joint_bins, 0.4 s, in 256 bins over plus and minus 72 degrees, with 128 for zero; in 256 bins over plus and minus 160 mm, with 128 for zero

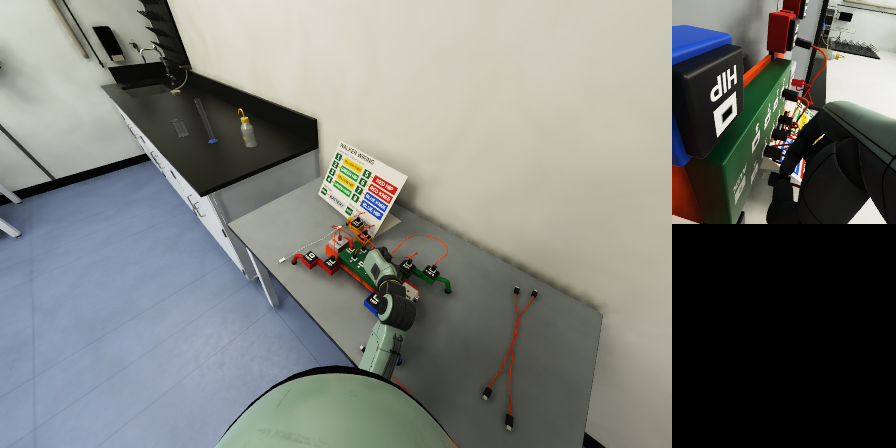R joints 28 -5 131 28 -60 -94, 578 -180 114, 67 -59 -45, 68 73 6, 1, tips 22 41 129, 25 67 131, 8 54 77, -13 51 68. Torso joints 552. Base. Head 0 44. Camera 112 0 736, 72 0 -69, 0 -100 0

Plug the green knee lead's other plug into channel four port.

128 127 126 128 130 127 0 128 128 128 128 128 128 128 128 128 128 128 129 128 128 128 128 128 128
